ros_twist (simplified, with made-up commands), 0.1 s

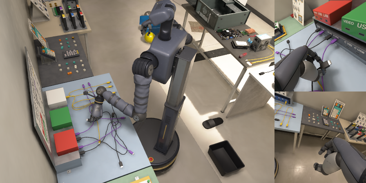R 366 -397 295, -9 18 -98, 90 43 0, 16, tips 15 25 125, 15 69 126, 7 43 74, -10 40 66, -22 39 60. L 333 435 63, 28 19 -94, 57 -82 0, 5, tips 16 -34 124, 18 -62 126, 6 -45 63, -10 -43 56, -22 -42 51. Base. Camera -358 1142 1423, 30 -60 -74, -87 -49 5

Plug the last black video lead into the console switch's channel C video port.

right_twist: {linear: {x: 0.000, y: 0.000, z: 0.000}, angular: {x: 0.00, y: 0.00, z: 0.00}}
right_gripper: {position: 0.015}
right_thumb: {thumb_x: 0.000, thumb_y: 0.000, thumb_z: 0.000}
right_index: {index_x: 0.000, index_y: 0.000, index_z: 0.000}
right_middle: {middle_x: 0.000, middle_y: 0.000, middle_z: 0.000}
right_ring: {ring_x: 0.000, ring_y: 0.000, ring_z: 0.000}
right_little: {little_x: 0.000, little_y: 0.000, little_z: 0.000}
left_twist: {linear: {x: 0.020, y: 0.057, z: -0.021}, angular: {x: -0.02, y: -0.02, z: 0.47}}
left_gripper: {position: 0.000}
left_thumb: {thumb_x: 0.000, thumb_y: 0.000, thumb_z: 0.000}
left_index: {index_x: 0.000, index_y: 0.000, index_z: 0.000}
left_middle: {middle_x: 0.000, middle_y: 0.000, middle_z: 0.000}
left_ring: {ring_x: 0.000, ring_y: 0.000, ring_z: 0.000}
left_little: {little_x: 0.000, little_y: 0.000, little_z: 0.000}
cmd_vel: {linear: {x: 0.000, y: 0.000}, angular: {z: 0.00}}
